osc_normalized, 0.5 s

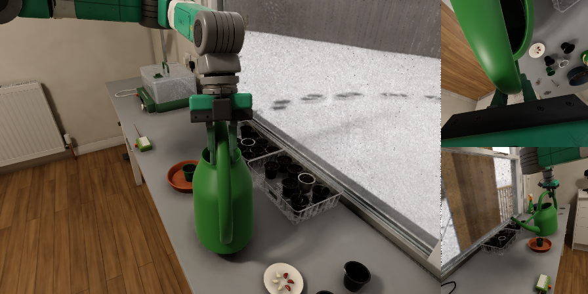R 331 -407 1071, -14 -31 -94, 92 -40 0, 26. Camera 142 -794 1375, 36 76 -54, 89 -45 -3

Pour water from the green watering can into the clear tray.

[-0.089, -0.204, -0.170, 0.195, -0.092, -0.001, 1.00]
